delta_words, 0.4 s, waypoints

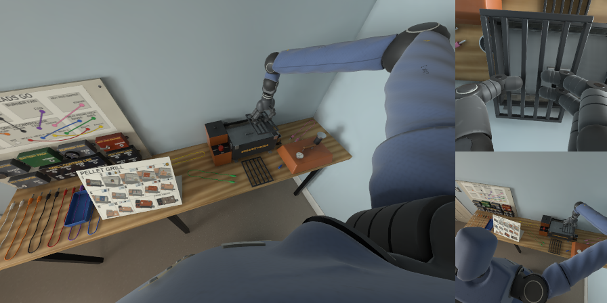R 218 664 761, 0 100 1, -95 0 -31, 28, tips 0 -25 159, 15 25 160, -15 25 160. Base. Head -14 52. Camera 847, 0 79 62, 100 0 0

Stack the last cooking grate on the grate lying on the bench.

R right 1 up 48 near 83 tipaway 0 close 15t500520487i500484492m500484492 B500500500
